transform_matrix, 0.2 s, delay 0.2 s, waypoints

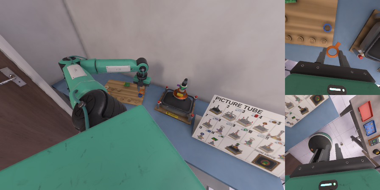R 454 -291 339, 1 0 -100, 17 -99 1, 18. L 355 510 143, 0 0 -100, 67 -74 0, 41. Base. Head 59 47. Camera 94 69 644, 35 58 -73, 86 -52 0
right matrix: 0.985 0.171 0.007 0.454 0.171 -0.985 -0.004 -0.291 0.006 0.005 -1.000 0.339; gripper: 0.018
left matrix: 0.740 0.672 0.000 0.355 0.672 -0.740 0.001 0.510 0.001 -0.001 -1.000 0.143; gripper: 0.041
base: 0.000 0.000 0.000
head: 1.030 0.819

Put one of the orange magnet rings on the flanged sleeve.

right matrix: 0.986 0.165 0.006 0.454 0.165 -0.986 -0.006 -0.292 0.005 0.007 -1.000 0.339
left matrix: 0.907 0.421 0.002 0.403 0.421 -0.907 0.000 0.471 0.001 0.001 -1.000 0.189; gripper: 0.032
head: 1.027 0.819
